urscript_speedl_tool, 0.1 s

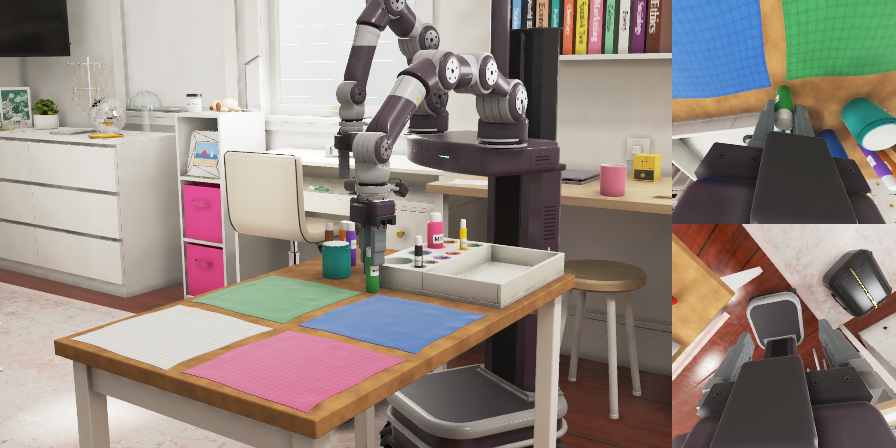R 40 305 2237, 0 100 0, -40 0 92, 94. L 69 393 1654, 0 100 -1, -55 1 83, 26. Base. Camera 465, 0 19 98, 100 2 0

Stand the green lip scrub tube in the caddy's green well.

speedl(in_tool([0.000, 0.000, 0.000, 0.00, 0.00, 0.00]), a=5) # right
rq_move(0) # right
speedl(in_tool([0.000, 0.000, -0.074, 0.00, 0.00, 0.00]), a=5) # left
rq_move(189) # left
set_base([0.000, 0.000, 0.00])
